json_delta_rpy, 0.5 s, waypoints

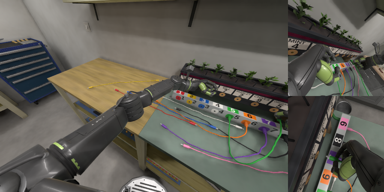R 483 -551 110, 54 32 -78, -35 -76 -55, 1, tips 18 36 106, 18 59 108, 6 45 63, -10 43 56, -22 41 51. L 553 -287 175, -52 -83 -21, -85 53 -1, 9, tips 18 -30 107, 18 -63 107, 6 -44 74, -10 -40 66, -21 -39 60. Base. Camera 105 12 504, 72 15 -68, 20 -98 0

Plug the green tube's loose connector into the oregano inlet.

{"right": {"position": {"x": 7.4, "y": 0.7, "z": 1.0}, "grip": 0.00, "thumb": {"thumb_x": 1.0, "thumb_y": 9.9, "thumb_z": -5.3}, "index": {"index_x": 2.0, "index_y": -10.6, "index_z": -5.6}, "middle": {"middle_x": 0.0, "middle_y": -0.2, "middle_z": 0.6}, "ring": {"ring_x": -0.1, "ring_y": 0.3, "ring_z": -0.2}, "little": {"little_x": 0.4, "little_y": 0.0, "little_z": 0.0}}, "left": {"position": {"x": 0.2, "y": 1.5, "z": 0.4}, "rotation": {"roll": 0.0, "pitch": 0.1, "yaw": 0.4}, "thumb": {"thumb_x": 0.0, "thumb_y": 0.2, "thumb_z": 0.2}, "middle": {"middle_x": 0.0, "middle_y": 0.6, "middle_z": -0.5}, "ring": {"ring_x": -0.1, "ring_y": 0.0, "ring_z": -0.6}, "little": {"little_x": 0.2, "little_y": -0.4, "little_z": -1.6}}, "base": {"forward": 0.1, "left": -0.1, "turn_left": 0.0}}
